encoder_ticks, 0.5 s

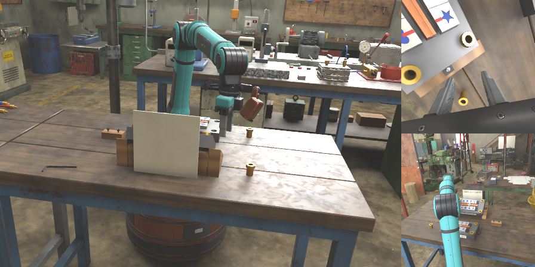R joints -36 10 85 0 84 -50, 629 418 119, 0 -1 -100, -100 7 0, 45. Base. Camera 1677 691 524, -88 -30 -36, -34 94 5
1633,2167,3019,2045,3006,1484,45,0,0,2048

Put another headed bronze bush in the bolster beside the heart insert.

1588,2278,2905,2048,3005,1528,45,0,0,2048
